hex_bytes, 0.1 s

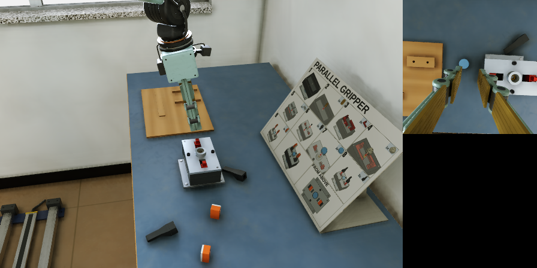R -17 591 857, 19 98 2, 11 0 -99, 37. Camera 710, 1 60 80, 100 -1 0

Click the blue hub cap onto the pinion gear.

7FC7CF8E98118467AECAC
